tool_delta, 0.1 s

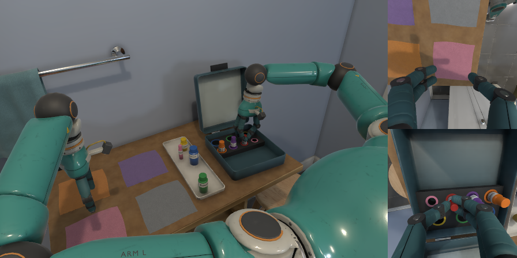R 166 535 776, -9 99 -6, -92 -11 -39, 2, tips 0 -11 145, 12 7 147, -12 10 147. L -281 452 428, -1 100 -1, 47 0 -88, 59, tips 0 39 145, 12 -38 147, -12 -38 146. Camera 593, -3 54 84, 100 5 0

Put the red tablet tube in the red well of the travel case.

R500500500500500500502t500498500i500502500m500502500 L500500500500500500501t500500500i500500500m500500500
